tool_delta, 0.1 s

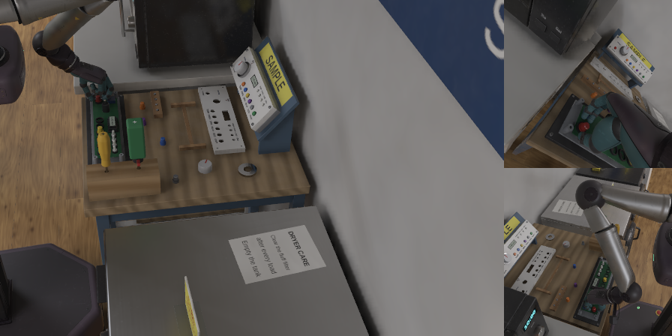R -421 1162 1673, 7 100 -2, 98 -6 20, 24, tips 15 27 125, 24 65 126, 7 66 126, -10 41 63, -22 40 56. Base. Camera 1209, 3 65 76, 100 -5 0

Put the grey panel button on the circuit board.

R500500498500500500499t500501500i500500500m500500500r500499502l500500501 B500500500
